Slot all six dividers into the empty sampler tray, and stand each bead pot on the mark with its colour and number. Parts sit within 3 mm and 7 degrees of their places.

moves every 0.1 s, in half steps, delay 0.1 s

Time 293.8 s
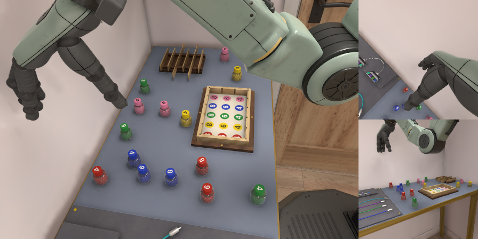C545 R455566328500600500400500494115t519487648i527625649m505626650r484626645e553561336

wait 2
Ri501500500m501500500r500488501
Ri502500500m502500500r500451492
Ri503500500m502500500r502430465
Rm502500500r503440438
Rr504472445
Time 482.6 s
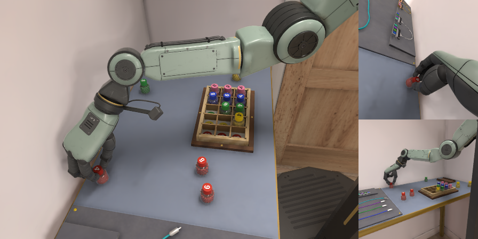C545 R441630343481598507436493423013t519539649i531572650m508571649r486549577e552570377

Rt501508498r500500497
R500496500r500501497
R500476500t501509498r500501497
R502454501
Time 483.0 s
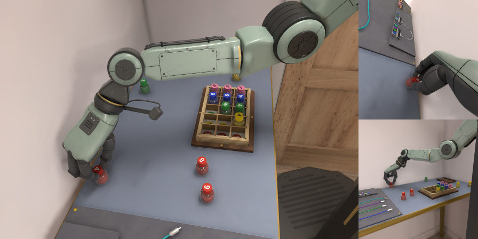C545 R441630343481598507436493423013t519539649i531572650m509571650r486549573e553570377

R512434505t502510497r500501497
R528428509500502500500t502511497m499496498r500501497
R550448514500506500500t502512497i498493498r500501497
R569472521501508498500m499495498r500501498
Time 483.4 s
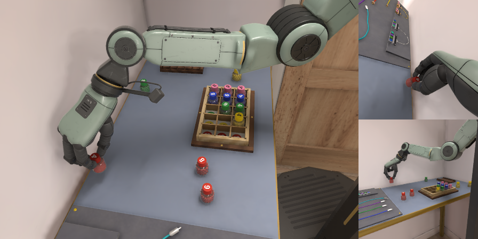C545 R445615344480598507435492424013t519539649i531572650m508571650r486551569e558575378

R581488526501510498500
R590496530499512498500m500496498
R599502531499512498500
R601502531501514498500
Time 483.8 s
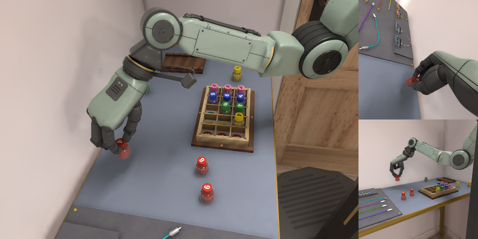C545 R467613351481598508429492430013t519539649i531572650m508571649r486551568e576587381

R601502531501514498500
R599502531501514498500
R599502531501514498500
R599502531499514498500
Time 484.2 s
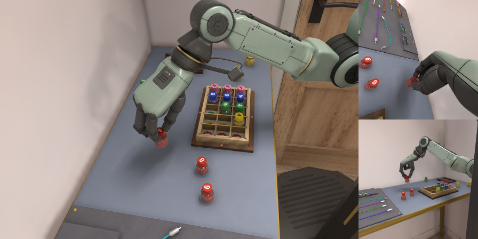C545 R486613357482598511422493438013t519540649i531572650m508571649r486551568e597595384

R601502531499514498500
R601502531501514498500
R599502531501512498500
R599502531501510498500
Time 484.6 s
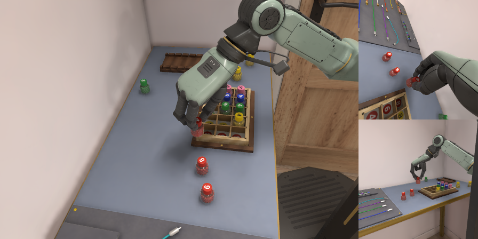C545 R508613364483598512416492446013t519540649i531572650m508571649r486551568e619598387

R594510529501506498500
R583520526
R560530520
R530538510
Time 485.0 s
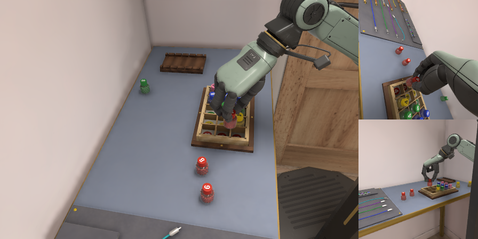C545 R529616370484598513414493449013t519540649i531572650m508571649r486551568e639597388

R509534503
hold
R500504500
hold
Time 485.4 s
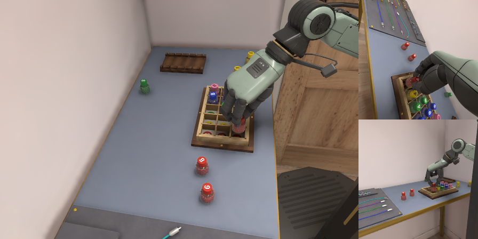C545 R530621371485598513414493449013t519540649i531572650m508571649r486551568e643596388

hold
hold
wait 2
R500504500495500497500
R498508501492500494500
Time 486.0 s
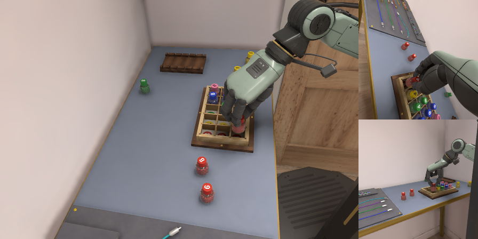C545 R530621371486598512414493449013t519540649i531572650m508571649r486551568e642596388

R498512501
R500516500
R502520499
R502522499
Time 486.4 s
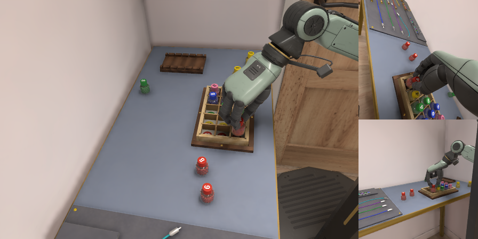C545 R530624371488599510414494450013t519540649i531572650m508571649r486551568e642596388

R500520500
R500516500
R498510501
R500506500
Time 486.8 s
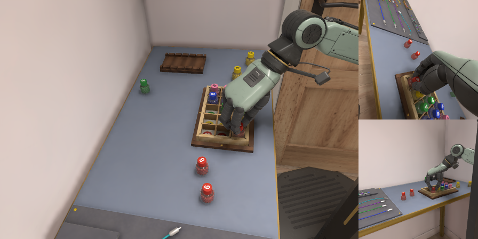C545 R530628371488599510414494449013t519540649i531572650m508571649r486551568e643596388

hold
hold
hold
Rt500506499i500496499m500498500
Rt500501500i500499500m500499500
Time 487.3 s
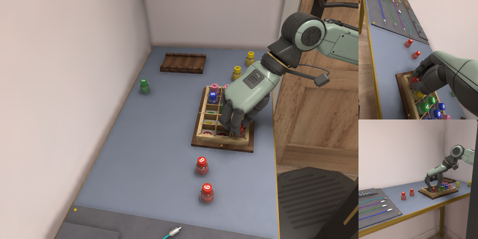C545 R530629371487599510414494449013t519539649i531572650m508571649r486551568e644596388

Rt500499500i500501500m500501500
hold
Rt500499500i500501500m500501500
Ri500502500m500502500
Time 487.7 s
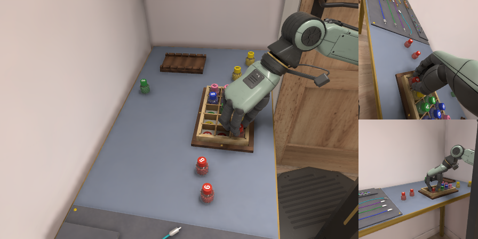C545 R530629371487599510414494449016t519537649i531573651m508572650r486551568e644596388

Rt500495500i499506500m500506500r500500501
Rm500506500r500498505
Rt501497499i500503499r500499506
Rr500499506
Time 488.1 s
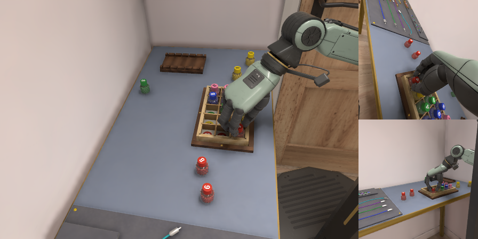C545 R530629371487599510414494449026t519533649i530579651m508578650r486550571e644596388

Rr500499506
Rr500499505
R501488502r500499504
R502466506
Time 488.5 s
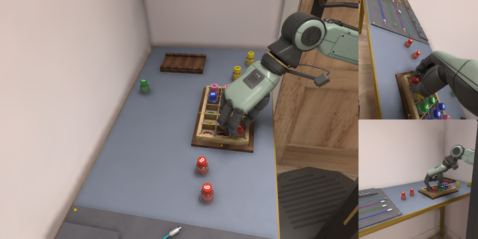C545 R530629371488599510414494449026t520533648i531579650m508578650r486549578e643596388

R507458525
R514466556
R521480577
R522492581
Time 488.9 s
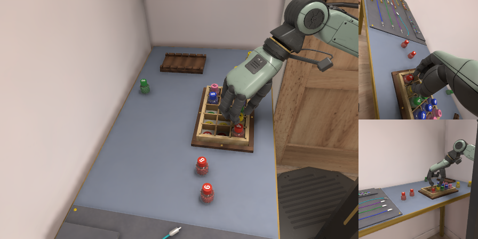C545 R532621379487599509414493449026t520533648i531579650m508578650r486549579e643596384

R522500581
R522502581
R522502583
R523500585499502498500
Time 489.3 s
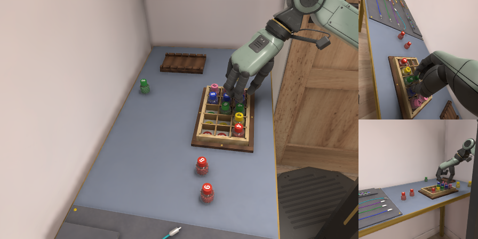C545 R537620397487599509414493449026t520533648i531579650m508578650r486549579e640596378

R524500587499504498500
R523502591499508498500
R524502597498522499500
R527502600495536497500
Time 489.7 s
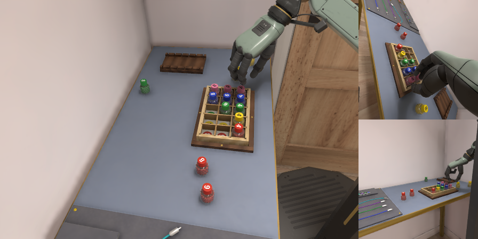C545 R542620417487599508412492454026t520533648i531579650m508578650r486549579e632597377

R526500603493544496500
R527500605493546496500
R527502605493548498500
R526502601493548498500
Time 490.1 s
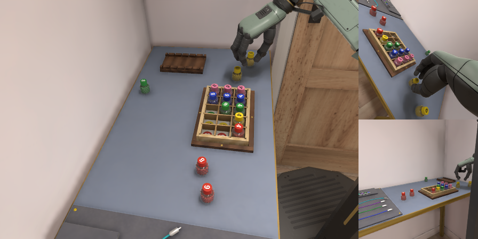C545 R549620440490599505401491486026t520533648i531579650m508578650r486549579e627598380

R523502593495542497500
R521506579495534497500
R514516556497524497500
R508522533499516498500
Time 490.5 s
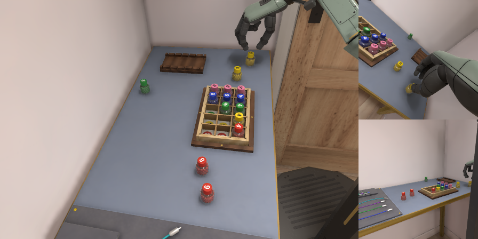C545 R554622460493600501402493516026t520533648i531579650m508578650r486549579e623598386

R504514513
hold
R499500498500502500500
hold
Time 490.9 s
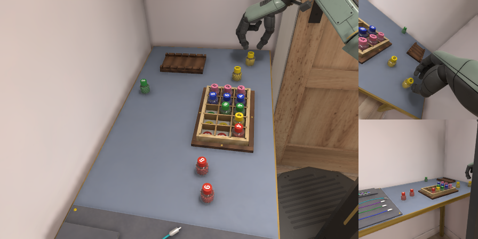C545 R555624461493600502402493520026t520533648i531579650m508578650r486549579e623598386

hold
R498512492
R495524485
R496528487
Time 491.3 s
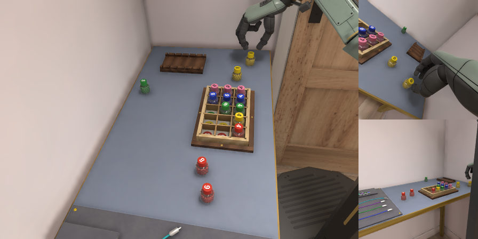C545 R554626460493600501402493520026t520533648i531579650m508578650r486549579e624598384

R500528492
R499518498
hold
hold
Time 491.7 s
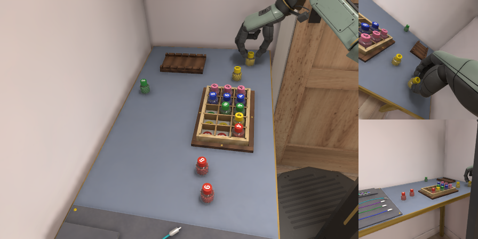C545 R554630459493600501402493520026t520533648i531579650m508578650r486549579e625598382

hold
Rt500502500i500497500m500497500
Rt500504500i500496500m500495500
Ri500496500
Rt500503500i500496500m500495500
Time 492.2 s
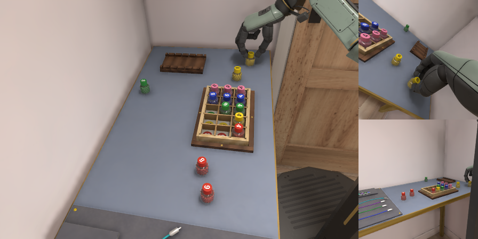C545 R554630459493600501402493520019t520537648i531575650m508574650r486549579e625598382

Rt500503500i500496500m500495500
Ri500496500m500495500
Rt499498500i500496500m500501500
Ri500495500
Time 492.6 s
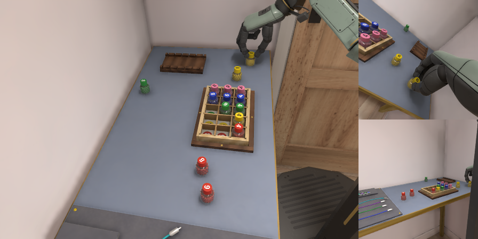C545 R554630459493600501402493520016t520536649i531571650m508572650r486549579e625598382

Rt500504499i500499500m500497499
Rt501510498i499499499m500494498r500500498
Rt501509498i499500499r500500496
Rt501507499m500497499
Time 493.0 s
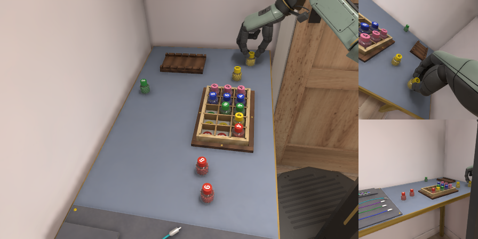C545 R554630459493600501402493520014t520538648i531571650m508571650r486549576e625598382

Ri500498499m500496499r500500497
Rt501508498i500497499r500500497
R500488500m500495498r500501497
R500466500r500501497
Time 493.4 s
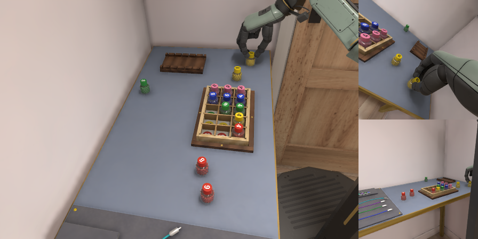C545 R554629459493600501402493520013t520538648i531571650m508571650r486549573e625598382

R498444494500498500500t500508498i499496499r500501497
R492428481500494500500
R482434459500488500500t500509498r500501497
R471458429499480498500t500510497m499494497r500501497
